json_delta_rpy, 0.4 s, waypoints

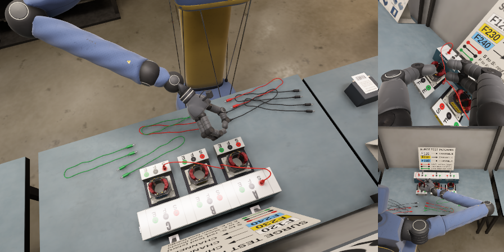R 760 -89 203, 64 62 -45, 76 -56 32, 20, tips 0 -22 159, 15 21 160, -15 21 160. Base. Camera 1130 -240 992, -46 2 -89, 14 99 -5

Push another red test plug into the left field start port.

{"arm": {"position": {"x": -114.5, "y": -34.0, "z": -49.2}, "rotation": {"roll": -24.3, "pitch": 14.2, "yaw": 15.8}, "grip": 0.14, "index": {"index_x": 0.0, "index_y": -0.6, "index_z": -0.1}, "middle": {"middle_x": 0.0, "middle_y": -0.1, "middle_z": 0.2}}, "base": {"forward": 0.0, "left": -0.1, "turn_left": -0.1}}
